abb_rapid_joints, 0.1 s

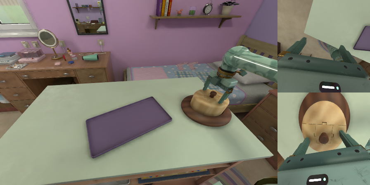R joints 87 82 -80 86 123 -107 -49, 428 -559 983, 1 0 -100, -100 6 -1, 100. L joints 116 64 -95 88 144 -128 70, 490 417 1113, 0 0 -100, 0 -100 0, 110. Torso joints 327. Base. Camera 150 -29 1372, 72 -26 -65, -34 -94 0
T_ROB_R: MoveAbsJ [86.7,82.3,-80.5,85.8,122.8,-107.0,-49.2], vmax, fine, tool0;
T_ROB_R: g_MoveTo 99.6;
T_ROB_L: MoveAbsJ [116.1,63.6,-94.8,87.8,143.7,-128.1,70.5], vmax, fine, tool0;
T_ROB_L: g_MoveTo 110.0;
Set_torso [326.9];
Set_base [0.0,0.0,0.0];

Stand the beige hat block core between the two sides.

T_ROB_R: MoveAbsJ [86.8,82.4,-80.4,86.0,123.0,-107.4,-48.9], vmax, fine, tool0;
Set_base [0.1,-0.1,0.0];
